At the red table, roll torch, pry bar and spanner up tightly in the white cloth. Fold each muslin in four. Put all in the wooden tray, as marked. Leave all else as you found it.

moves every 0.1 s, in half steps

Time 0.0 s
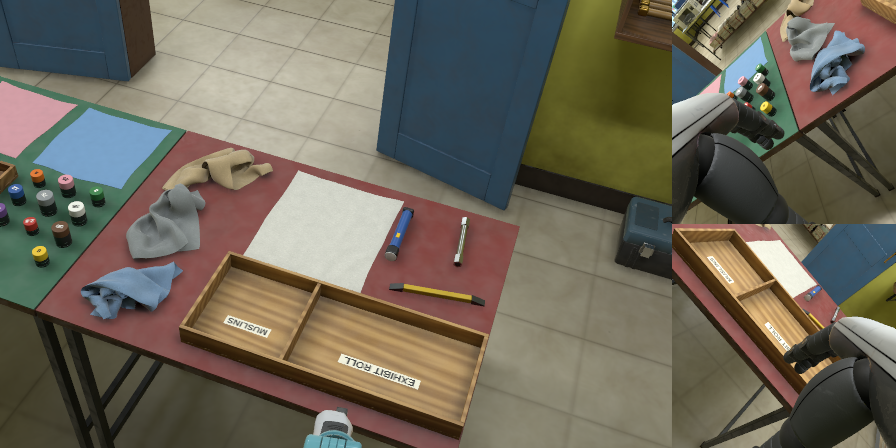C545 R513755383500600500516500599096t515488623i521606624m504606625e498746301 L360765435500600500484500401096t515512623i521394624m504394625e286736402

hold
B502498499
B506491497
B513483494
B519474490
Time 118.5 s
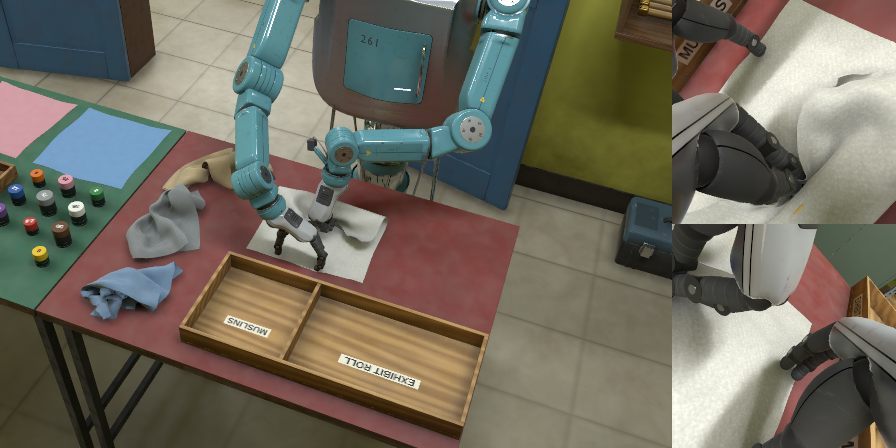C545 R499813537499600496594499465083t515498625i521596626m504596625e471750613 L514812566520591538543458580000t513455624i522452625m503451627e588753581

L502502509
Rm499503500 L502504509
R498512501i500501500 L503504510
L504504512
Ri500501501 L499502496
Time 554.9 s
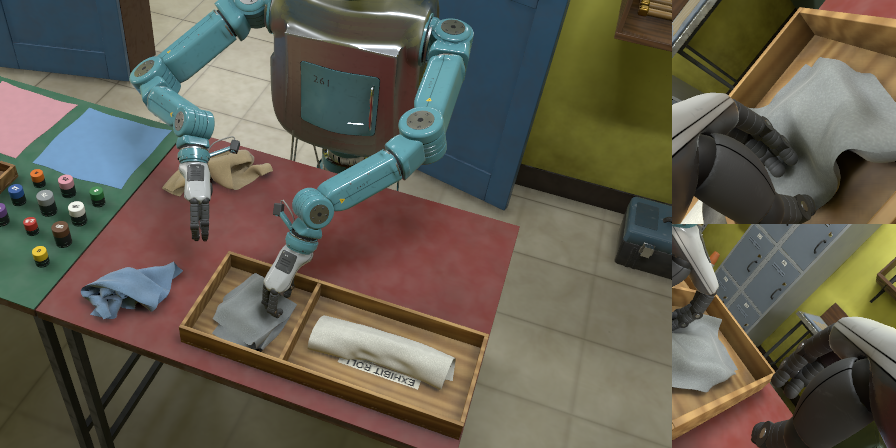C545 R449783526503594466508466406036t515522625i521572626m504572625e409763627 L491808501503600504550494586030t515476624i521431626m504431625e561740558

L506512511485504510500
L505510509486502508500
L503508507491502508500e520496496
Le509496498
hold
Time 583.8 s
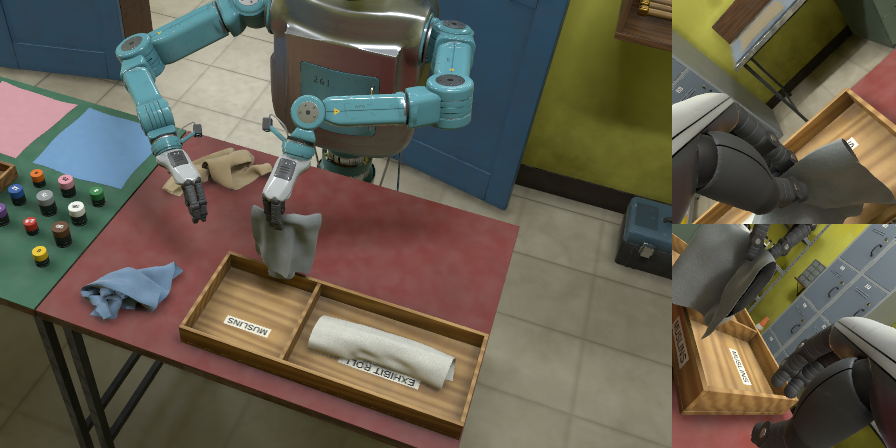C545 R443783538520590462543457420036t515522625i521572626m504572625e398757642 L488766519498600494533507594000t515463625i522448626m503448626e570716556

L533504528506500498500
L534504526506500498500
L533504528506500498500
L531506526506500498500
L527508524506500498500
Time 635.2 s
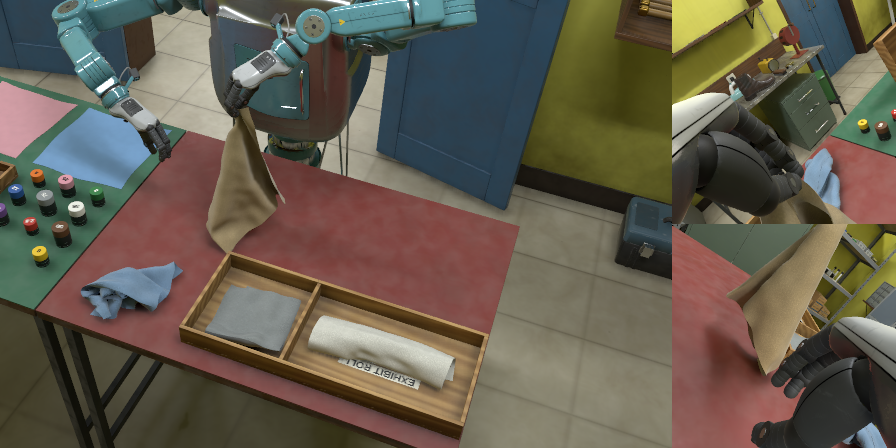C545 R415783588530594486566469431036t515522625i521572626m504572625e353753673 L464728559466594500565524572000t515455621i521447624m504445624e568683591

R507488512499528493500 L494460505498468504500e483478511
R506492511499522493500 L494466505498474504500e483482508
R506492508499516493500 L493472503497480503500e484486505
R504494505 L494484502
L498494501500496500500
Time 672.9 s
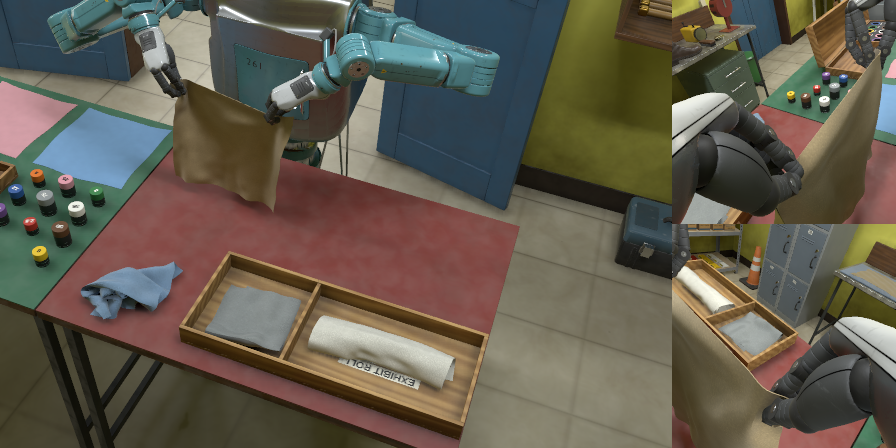C545 R431740588542591501502500400000t513540625i519550625m505550626e361741643 L485738569474587541584500555000t515454621i521447624m504445624e584717584

R494510499500516500500 L492508499497520500500
R493510501500516500500 L493508498497520500500
R496508501500514500500 L492508499499518498500
R496508501500512500500 L493506498500514500500
R497506500500508500500 L494504499500512500500
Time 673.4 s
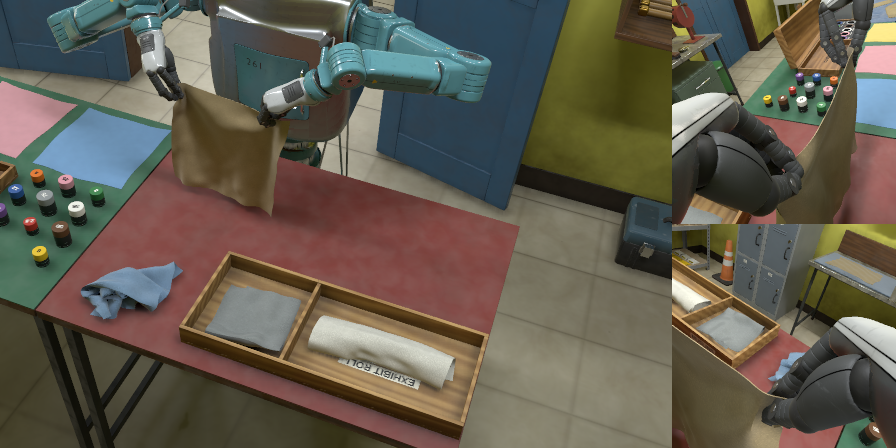C545 R430743588542590495489500401000t514539625i519549625m505549626e360742645 L483740569481588543592500540000t515454621i521447624m504445624e580718580

R499502498500504500500
R500500500 L500502500
hold
hold
hold
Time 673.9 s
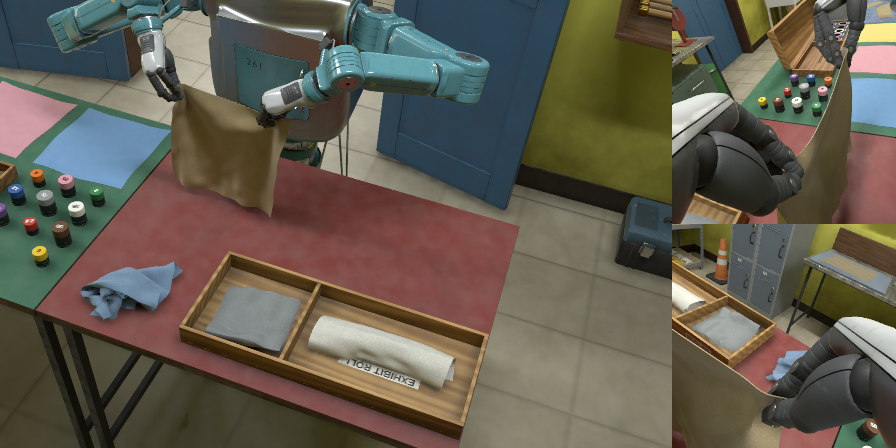C545 R430743588542590494487500401000t514539625i519549625m505549626e360742645 L483741568483588544593500538000t515454621i521447624m504445624e579718580

hold
hold
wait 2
R494508492 L494506492
R489516483500498500500 L490516485e491496495
R486522476503494500500 L487524477e489500493
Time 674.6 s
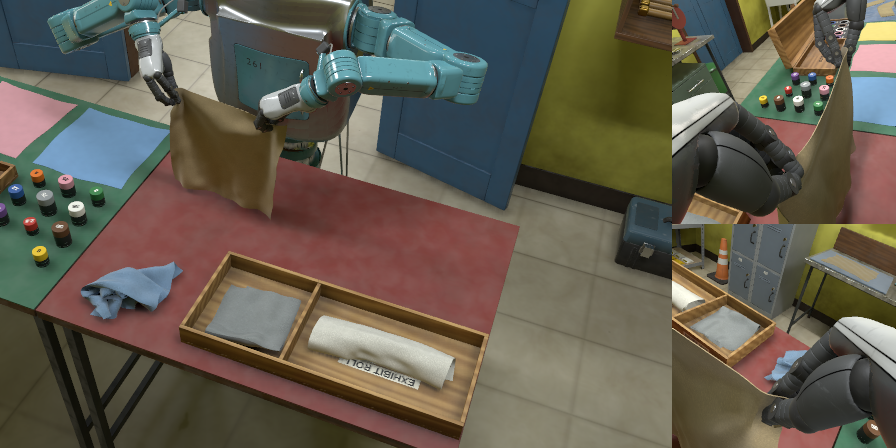C545 R428745585542591495488500401000t514539625i519549625m505549626e360743646 L482743566483588544593499538000t515454621i521447624m504445624e578718579

R483526473501494502500 L486524473
R483528473498496501500 L485528471496498501500
R483532473496496501500 L483532470494498502500
R485532471494498502500 L485532471493500503500
R485534471493500503500 L486532470493500503500
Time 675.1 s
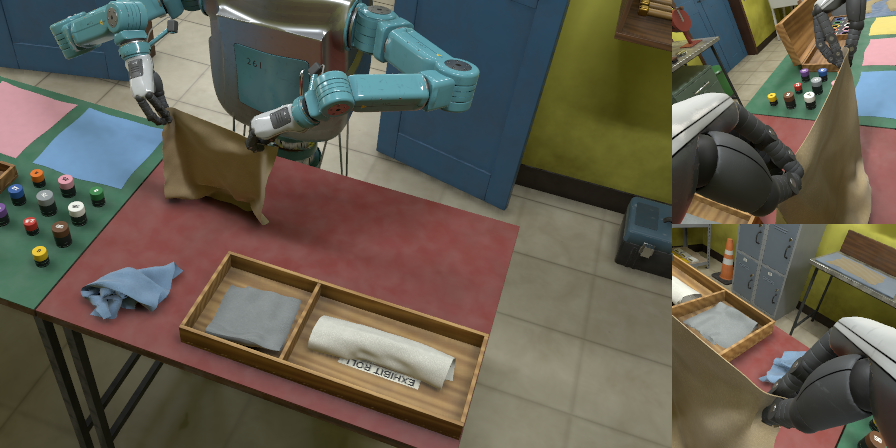C545 R424753578541591494492497400000t514539625i519549625m505549626e360748648 L478751559481590540592503538000t515454621i521447624m504445624e574721577

R485534471490500503500 L486534470491500502500
R485534471490500503500 L486534473491500502500
R486534473491500502500 L486534473491500502500
R486534473493500503500 L487534472493500503500
R485534471493502503500 L486532470491500505500
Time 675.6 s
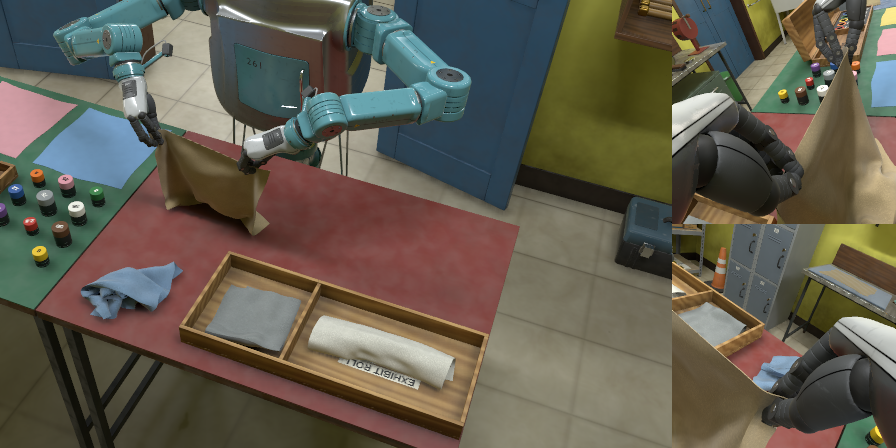C545 R420762570538592487492489401000t514539625i519549625m505549626e360753650 L474760551479592534592507537000t515454621i521447624m504445624e571725574

R486534470491502502500 L486532470490500503500
R486532470491500502500 L486532470491500502500
R486532470493500503500 L486532470494498502500
R486532470493500503500 L488532469493498503500e484510493
R488532469493500503500 L488532469493500503500
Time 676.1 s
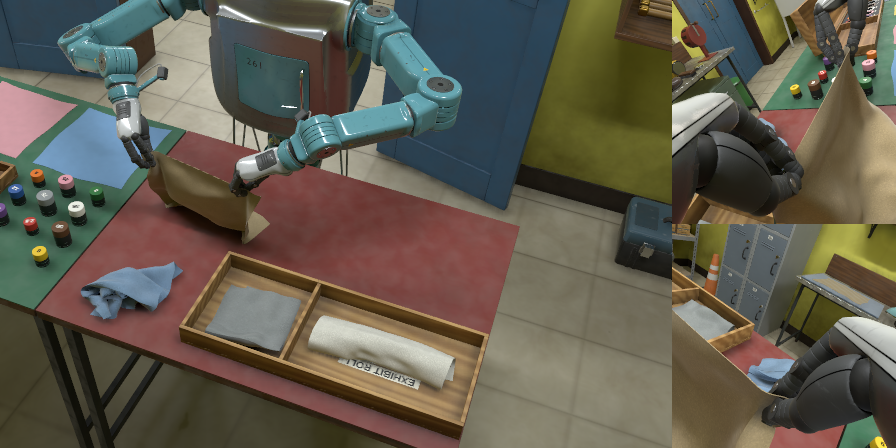C545 R416771562536591481492482402000t514539626i519549625m505549626e362758651 L470769542476593527592512537000t515454621i521447624m504445624e567729572

R487530472491500502500 L488528469493500503500
R489528473493500501500 L487528472491500502500
R490524475494500502500 L488524476
R492520481 L492520481496500501500
R494512489 L496510488
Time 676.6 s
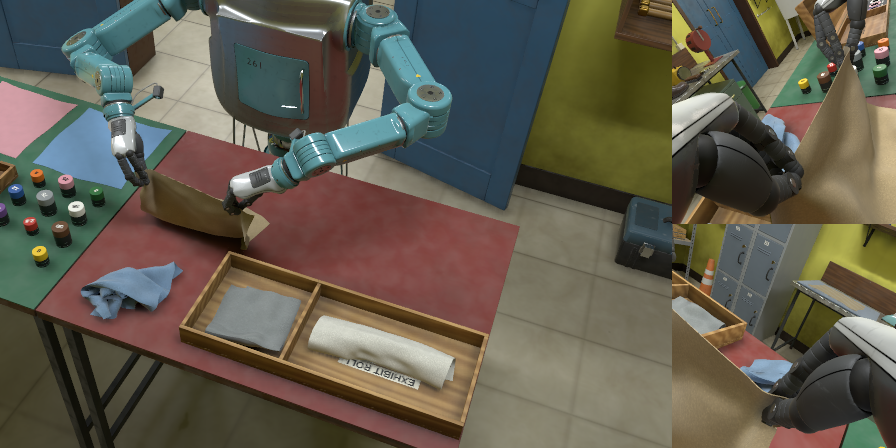C545 R413777555535591477493478403000t514539626i519549625m505549626e364762651 L467775536475594523592516536000t515454621i521447624m504445624e562733571

R497504497497502500500
hold
hold
hold
hold
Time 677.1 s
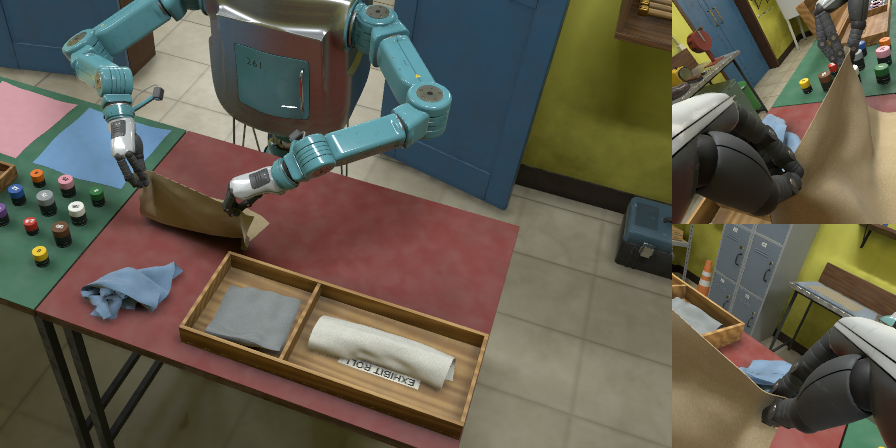C545 R413777555535591476492477403000t514539626i519549625m505549626e364762651 L467775535475594522592516536000t515454621i521447624m504445624e562733570

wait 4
R497498500 L497500497
R494498499 L492500493
R492498499500498500500 L487498490498500501500
R490498498e493490501 L483498488
R489496499 L482498487498500501500
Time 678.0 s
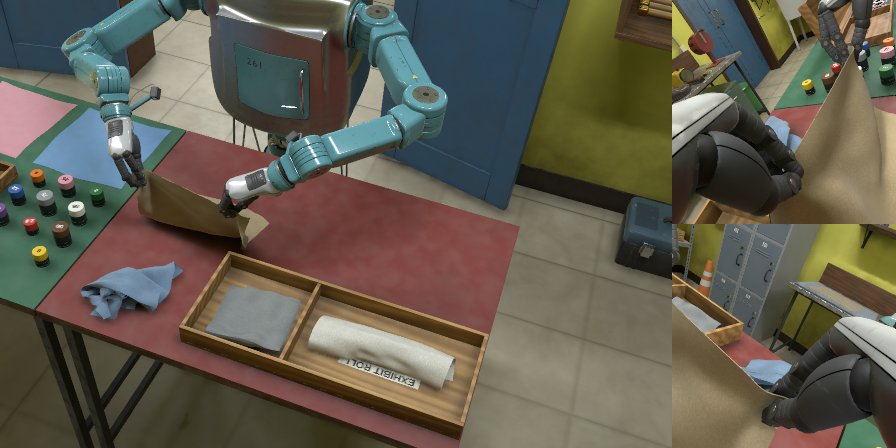C545 R412777555535591476493477403000t514539626i519549625m505549626e363761651 L465775534475594522592517536000t515454621i521447624m504445624e559733570

R489498499 L482496484497500503500
R490498500 L482496484
R490498500 L483498485
R492498499 L486498489497498500500
R493500498 L491498492
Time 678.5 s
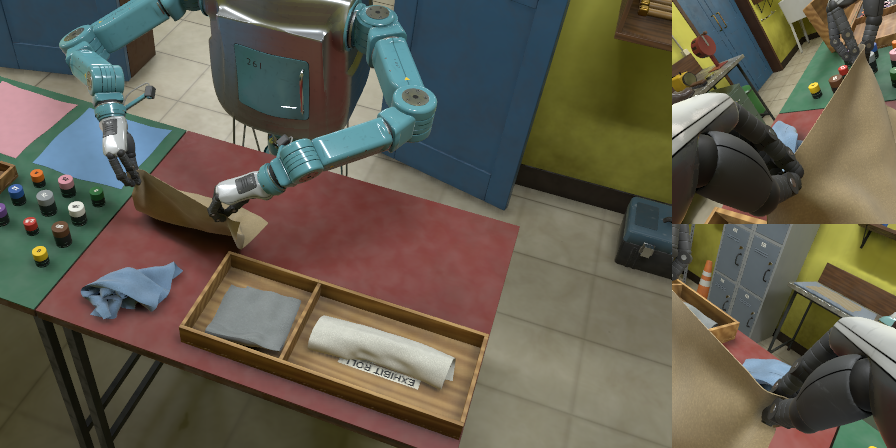C545 R409776555535591476493477403000t514539626i519549625m505549626e362760652 L460774530474594520592518536000t515454621i521447624m504445624e554734568

L495498497498500501500
hold
hold
hold
hold
R499504508500498503500 L502504509e510492502
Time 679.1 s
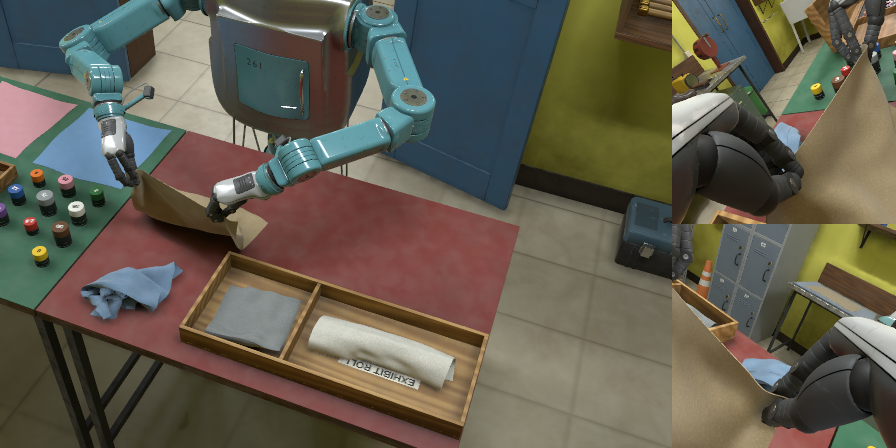C545 R409776555535591476493477403000t514539626i519549625m505549626e362760652 L460774529473594519591519536000t515454621i521447624m504445624e553734568

R500510516497496505500 L504510520497500500500
R499516521493494508500 L504514530494500502500
R499520524495492509500 L503516536493500503500
R500522526495492509500 L504520540493500503500
R503522529493492511500 L505520542493500501500
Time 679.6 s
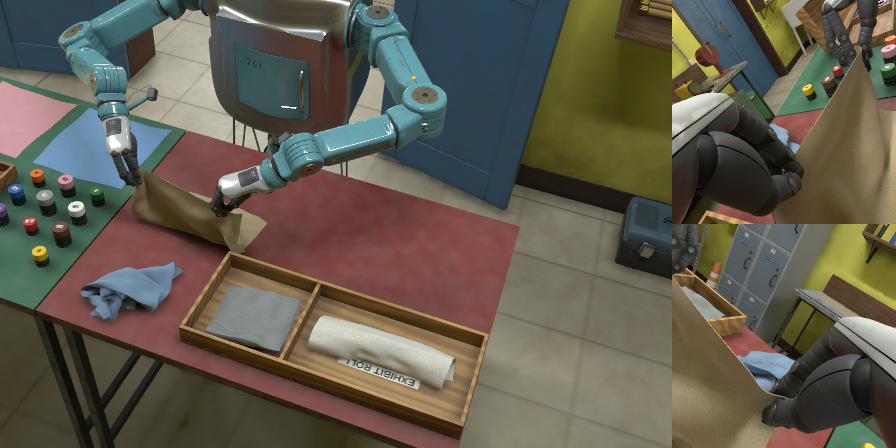C545 R408781561529592473501472404000t513539626i519549625m505549626e360761658 L460778538471595513591523535000t515454621i521447624m504445624e560733570

R502522532493490508500 L507522541493500501500
R505524532494488505500 L508524542493500503500
R505526532494488505500 L511526542493500503500
R505526532494488505500 L511526542493502503500e523496510
R505524532494488505500 L510526541491502502500
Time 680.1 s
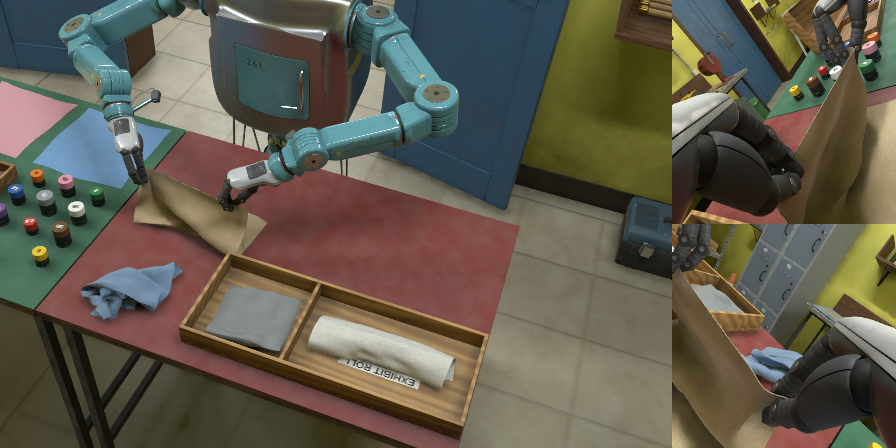C545 R410788569527592470513466407000t513539626i519549625m505549626e357762667 L463785549469595507591527532000t515454621i521447624m504445624e567733572

R505526529494488505500 L511528540491500502500
R507528528494490505500 L510530538493500503500
R507528528494492505500 L510532535494502505500
R507526528495494507500 L509532534493502503500
R509528527493494508500 L510532531491502505500
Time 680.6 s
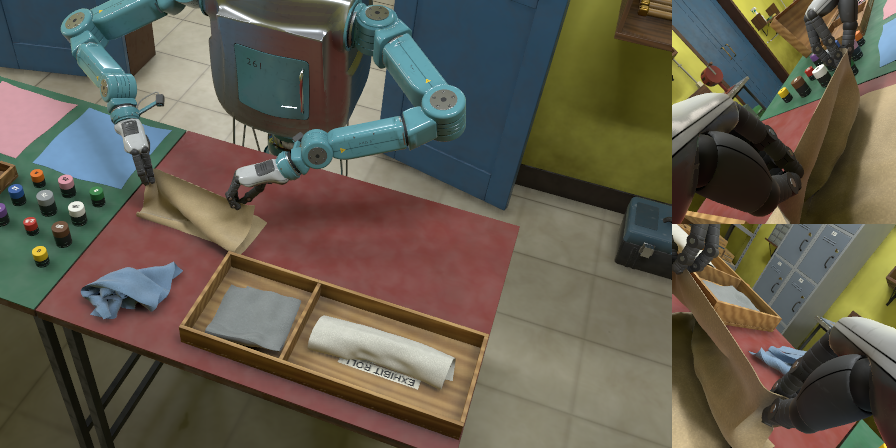C545 R411795576524591467522462410000t513539626i519549625m505549626e356763675 L465793558466594500590532529000t515454621i521447624m504445624e572738575

R507528525493494508500 L511532530491502505500
R508528522495494507500 L510532528491502505500
R506528521495494507500 L509530527493502503500
R505528519495496507500 L509530524494502505500
R505524516494498505500 L508530519495500504500
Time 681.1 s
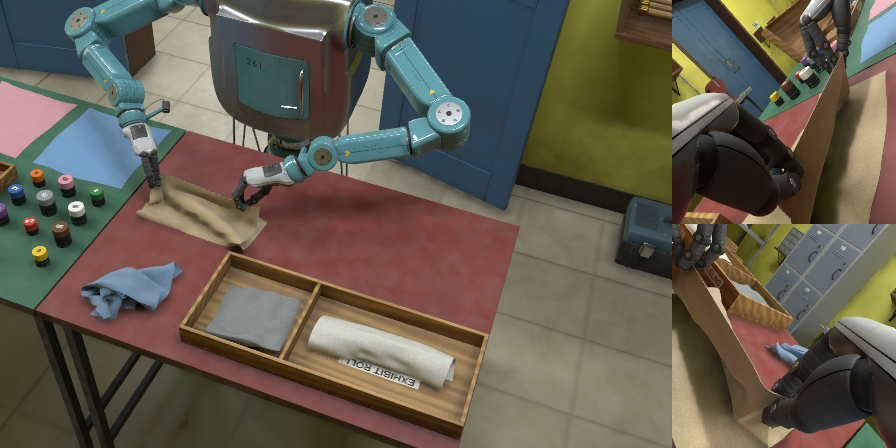C545 R413802582520591463528459413000t513539626i519549625m505549626e357765681 L468801565462592494589538525000t515454621i521447624m504445624e577748580

R506524513495498504500 L505528516497500503500
R504524512495498504500 L504526515497500503500
R504522512495500504500 L506526513494500502500
R504522512495500504500 L506526513
R503520510495498504500 L506524513497500503500
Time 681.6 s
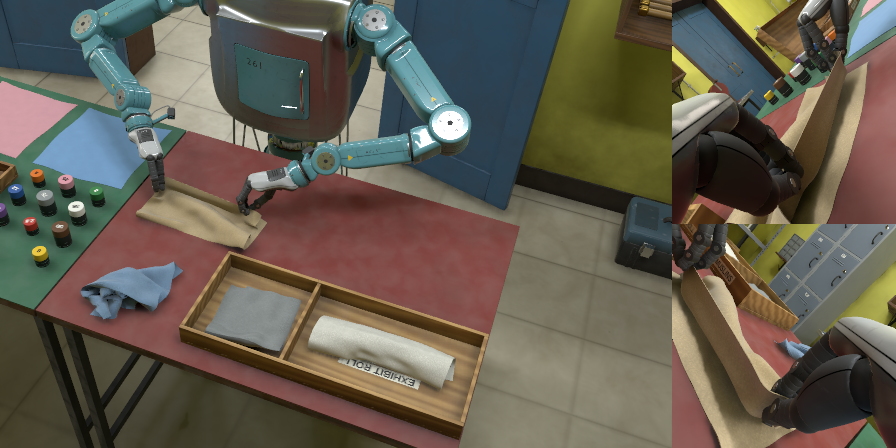C545 R414808585517590459530456415000t513539626i519549625m505549626e359768685 L469808569460591491588541524000t515454621i521447624m504445624e579756584

R502518509495498504500 L504520512497500503500
R502514506 L503516507497498503500
R501508504498500501500 L501510504
L501504502
hold
R500500500
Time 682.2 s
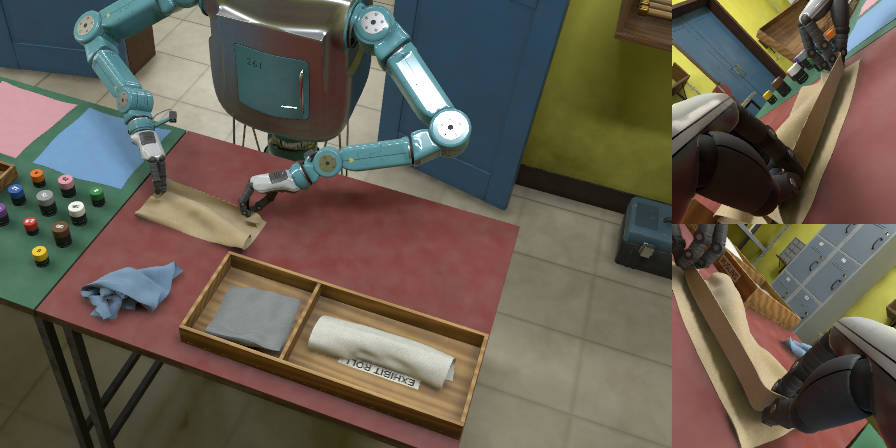C545 R414810586516589458531455417000t513539626i519549625m505549626e360770687 L469810570459591489587542524000t515454621i521447624m504445624e580760587

hold
R499496496 L499494496
R497488493 L497486493
R496480488502500499500 L496476488
R496472485502502496500 L495470484503500500500
R495468481503502495500 L494466479
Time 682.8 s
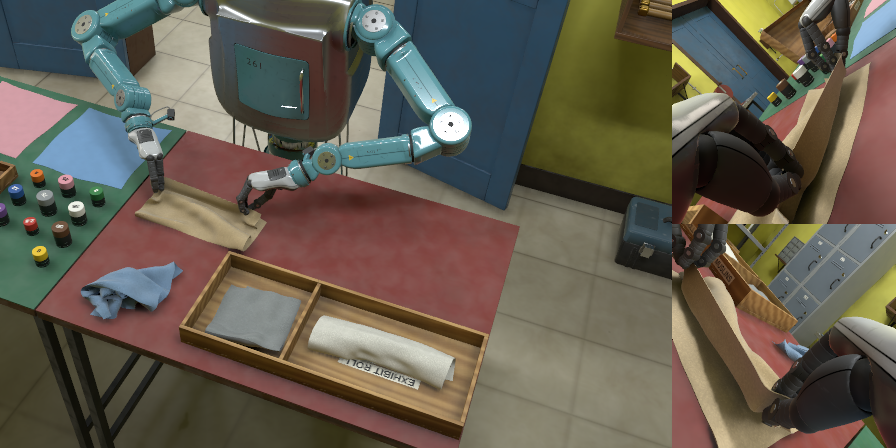C545 R414807584517589458530455416000t513539626i519549625m505549626e359769685 L468806568459591489587542525000t515454621i521447624m504445624e580757585

R494466479 L492462478503500500500
R492466478502502496500 L490462475503500500500
R491468476503502495500 L489464473504500502500e487458477
R491470473503502495500 L489466470506500501500e484456477
R490470472503502495500e491482473 L488468466e482456478
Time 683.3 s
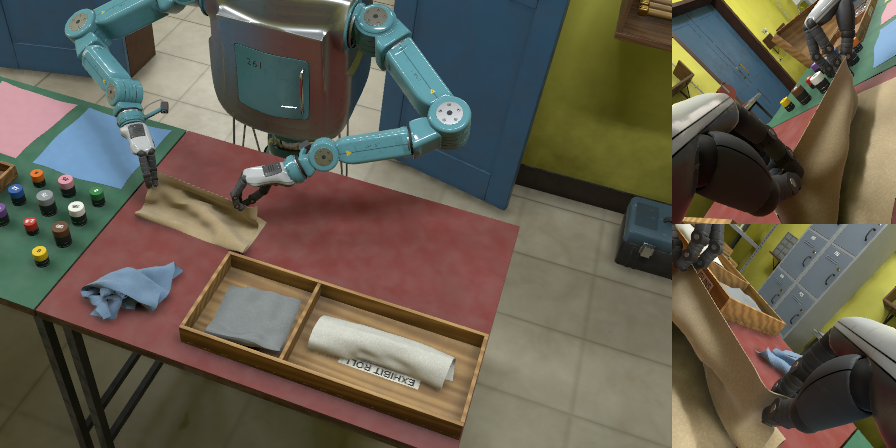C545 R412798577520590461527456414000t513539626i519549625m505549626e357765679 L466797561459591492587542526000t515454621i521447624m504445624e577747579

R489472470502504493500e494484474 L487470464504500499500e481456479
R488474469502504493500 L488470463506500501500
R488474469502502493500 L488470463506500501500
R488476469503502495500 L488472463
R489480470502502496500 L487476464503500500500
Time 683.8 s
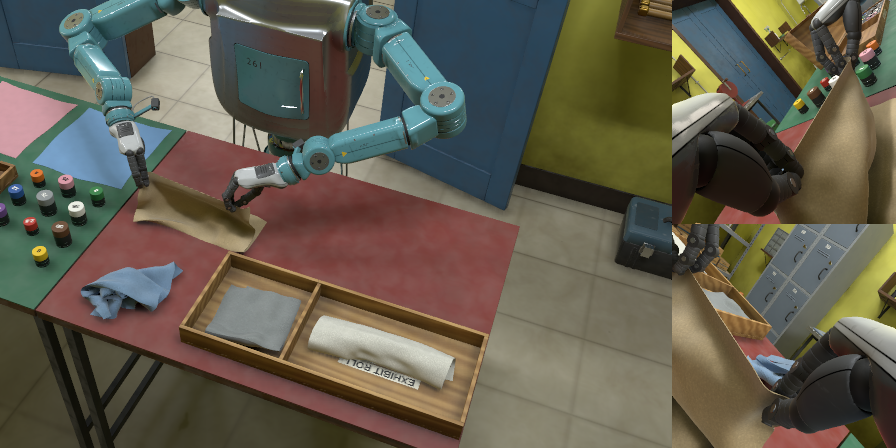C545 R409791569524590463522457412000t513539626i519549625m505549626e356761672 L463789552458591496587541528000t515454621i521447624m504445624e571734574

R490488469502502496500 L487484464504498499500
R489494470500502497500 L488490463504498499500e469464487
R489500470 L490496465503498500500e481498492
R490504475499502498500 L490502472503500503500e492528496
R492508481497502500500 L494508479501500504500
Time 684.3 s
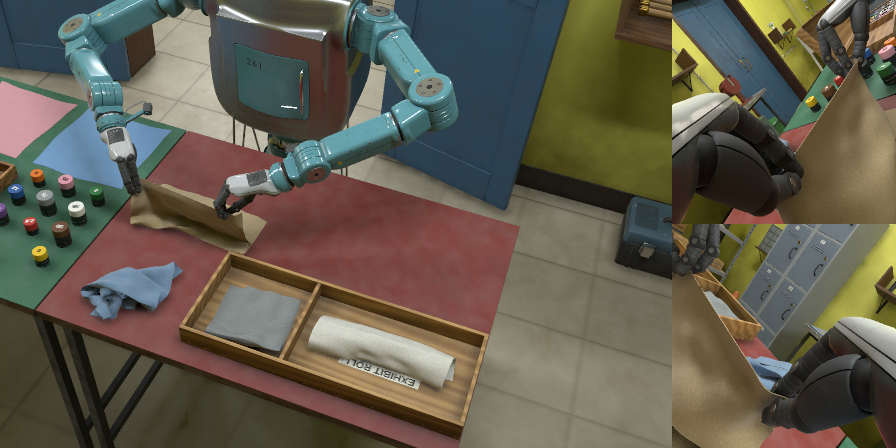C545 R406790562525589463520457412000t513539626i519549625m505549626e357761666 L459787543458591499587540530000t515454621i521447624m504445624e565730571

R497514490494500499500 L497514487498500507500
R499520498490500500500 L501518494495500509500
R500524503488500502500 L504522502492498512500
R501524507488500502500 L503522507492498512500
R502522509488498502500 L502520509492500509500t502493498
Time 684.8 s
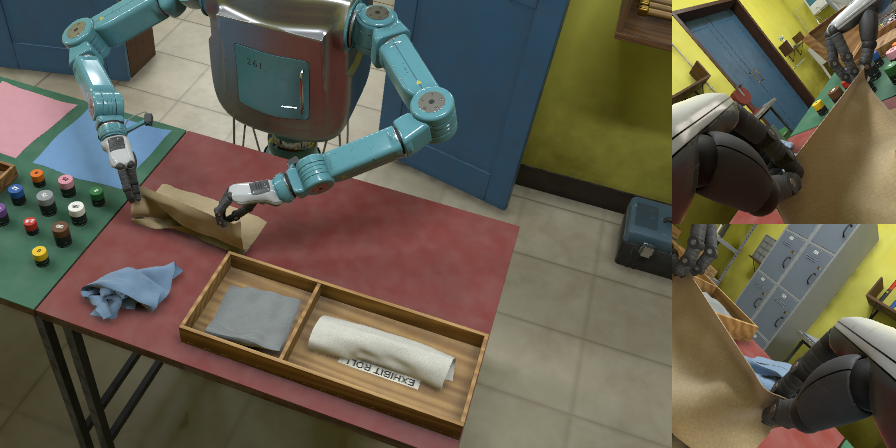C545 R406795561525586456520451415000t513539626i519549625m505549626e359765668 L459791542451587494583549528000t515454621i521447624m504445624e567738573

R502518509491498502500 L505518506493500508500
R501512504494500502500 L504512505
R501506502497500500500 Lt502493497m501504499
hold
hold
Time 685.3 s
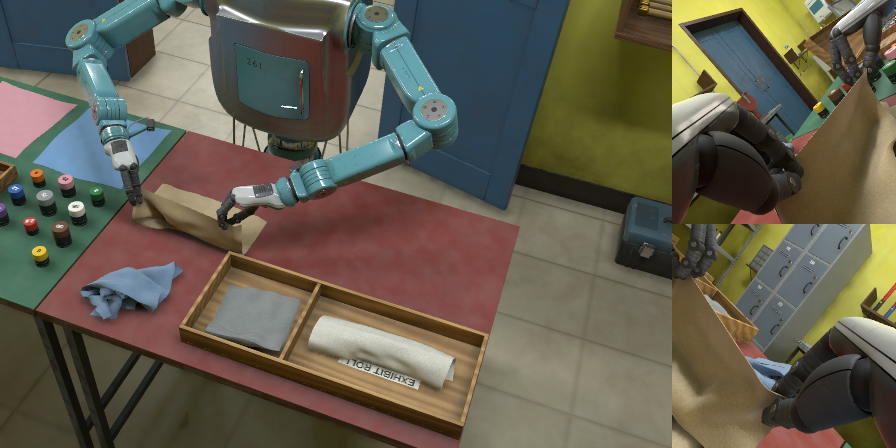C545 R406797562525584452521447418000t513539626i519549625m505549626e360767671 L460794543448585492581552527000t515454622i521447625m504445625e569743574

L500502500t502492497
hold
hold
Li499508497
hold
hold
Lm500504498
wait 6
R499494496503500500500 L498492494502500499500
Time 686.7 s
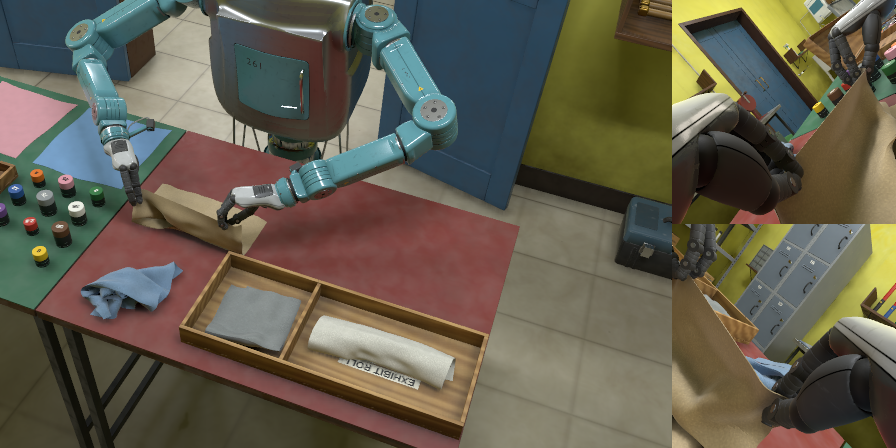C545 R406797562525584452521447418000t513539626i519549625m505549626e360767671 L460794543448585492581552527000t514454622i520447625m504445625e568743574

R497486490507502499500 L497484490505500496500
R493480485510502497500 L493480485507500492500
R493476482512502496500 L493476482510500490500
R492472481513502497500 L492474481510500487500
R494472479513502497500 L492474478510500487500
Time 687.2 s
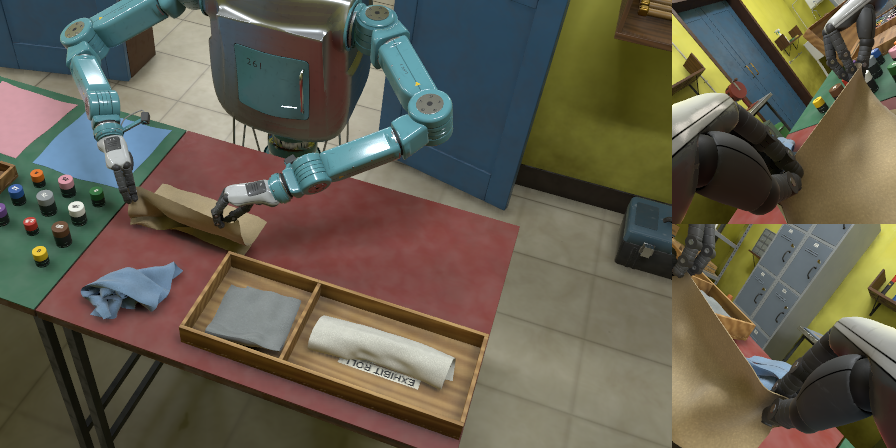C545 R405792558526588460518455413000t513539626i519549625m505549626e359763665 L458788539455589498585543530000t514454622i520447625m504445625e565739572

R492472478513502497500 L491474479511500488500
R492474478513502497500 L491474479510500490500
R492476478513502497500 L491476476508500488500e474478490
R491480476513504497500 L491480476510500490500e471482490
R490484475513504497500 L491484476508500491500e470490491
